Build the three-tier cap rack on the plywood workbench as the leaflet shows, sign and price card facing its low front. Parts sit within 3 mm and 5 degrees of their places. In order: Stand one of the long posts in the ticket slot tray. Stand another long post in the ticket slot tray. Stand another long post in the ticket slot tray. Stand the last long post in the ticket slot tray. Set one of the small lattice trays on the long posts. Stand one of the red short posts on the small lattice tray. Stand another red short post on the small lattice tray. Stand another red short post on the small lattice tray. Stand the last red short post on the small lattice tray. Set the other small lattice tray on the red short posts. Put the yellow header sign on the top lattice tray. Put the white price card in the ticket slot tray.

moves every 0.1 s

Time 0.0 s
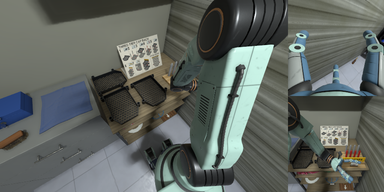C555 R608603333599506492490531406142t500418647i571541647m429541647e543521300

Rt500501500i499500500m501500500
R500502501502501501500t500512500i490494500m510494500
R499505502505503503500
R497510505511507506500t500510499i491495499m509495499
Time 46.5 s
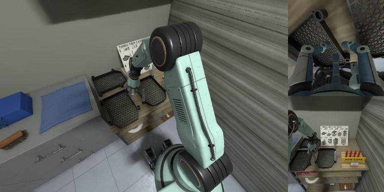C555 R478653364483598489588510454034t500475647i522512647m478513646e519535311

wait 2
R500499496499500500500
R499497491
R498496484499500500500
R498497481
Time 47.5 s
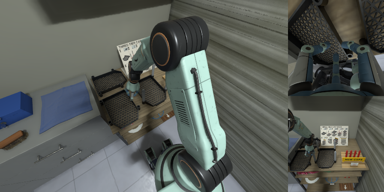C555 R477653355482598489588511453034t500475647i522512647m478513646e520531307

hold
hold
R500501500
hold
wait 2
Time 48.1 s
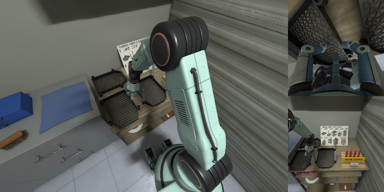C555 R477653355482598489588511453034t500475647i522512647m478513646e520531307

R499507499t500503499i496498499m503498499
R497515498t500510496i488493494m512493495
R496525498t500504499i495497498m504497499
R497531498t500509497i488493495m511493495
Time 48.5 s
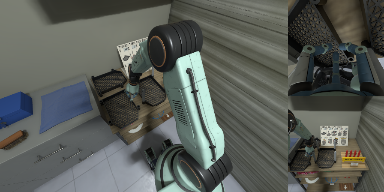C555 R476659355482598489588511454018t500481644i514508643m485508644e518534310

R498528499t500496502i506503503m495503503
R500519499
R500509500m492505504
R500502500
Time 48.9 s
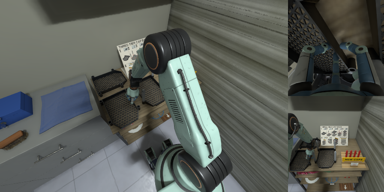C555 R476668354482598489588511454027t500478646i519510646m481511646e515539313

R500500500
Rt500504501i497498501m505497500
Rm505497500
Rt500505500i496498500m505497499
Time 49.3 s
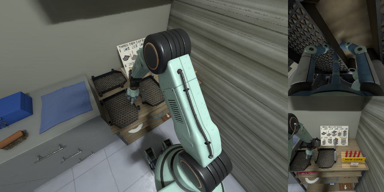C555 R476668354482598489588511453022t500481647i517509647m484509647e515539313

Rt500506500i495497500m505497500
Rt500506500i495497500m505497500
Rt500505500i495498500m504498500
Rt500506500i495497500m505497500
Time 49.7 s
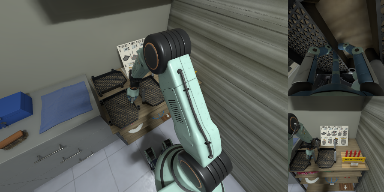C555 R476668354482598489588511454010t500488647i512507647m489506647e515539313

Rt500506500i495497500m505497500
Rt500506500i499499500m505497500
Rt500506499m506497499
Rt500508495i489494494m509495494
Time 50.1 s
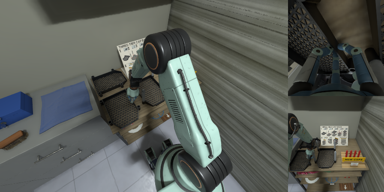C555 R476668354482598489588511454003t500492648i511507648m493504648e515539313

Rt500518487i475485482m522488482
Rt500527479i464479468m532482468
Rt500529478i463478464m534481466
Ri463478465
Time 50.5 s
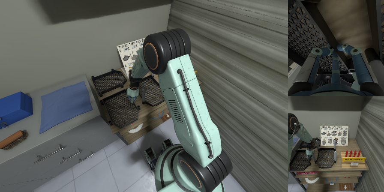C555 R476668354482598489588511454000t500494646i509506646m495502645e515539313

Rm533482467
R500499500500500500500
hold
hold
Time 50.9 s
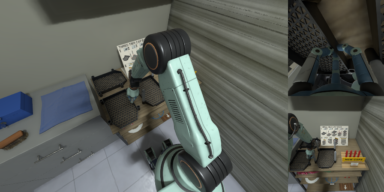C555 R476668354482598489588511454000t500494646i509506646m495502645e515539313

R500495500
R500490500499500501500
R500483500497500504500
R501479501496500507500
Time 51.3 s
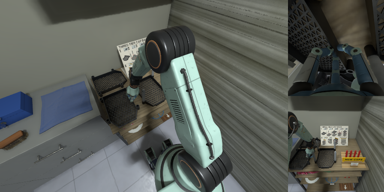C555 R476663354479597487588512453000t500494646i508506646m494502645e517537312

R502482501496500506500
R501487501497500504500i465478466
hold
R500498500
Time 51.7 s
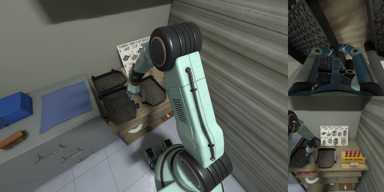C555 R476658354475595484587515453000t500494646i509506646m494502645e519535311

R501500500499500501500
hold
R500499500
R500499500500500501500
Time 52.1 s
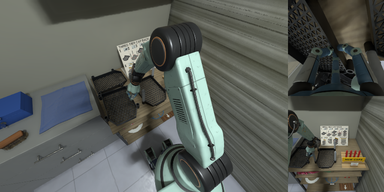C555 R476659354474595483587515453000t500494646i509506646m494502645e520535311

hold
hold
hold
R500495500
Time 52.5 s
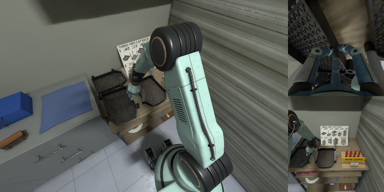C555 R476658354474595484587515453000t500494646i509506646m494502645e520535311

R501490500
R504481499
R507472499499500500500i465477466
R510463500498499500500
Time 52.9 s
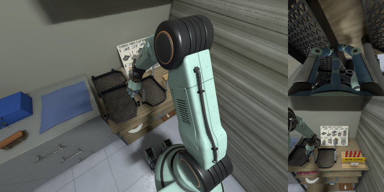C555 R478649354475595483587515453000t500494646i509506646m494502645e522531308

R513458500497499500500
R515456501
R517455502498499500500
R519455504498498499500
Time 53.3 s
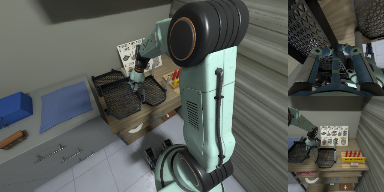C555 R485630355476595481588513454000t500494646i509506646m494502645e528523300

R521458506
R525465512498499500500
R529471520499499500500
R531483527499498500500
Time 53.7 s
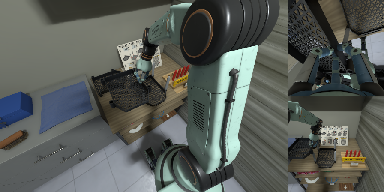C555 R497615362477595479589512455000t500494646i509506646m494502645e533520297

R532492532500498500500
R532497534501498500500
R533498535
R533497534502499500500
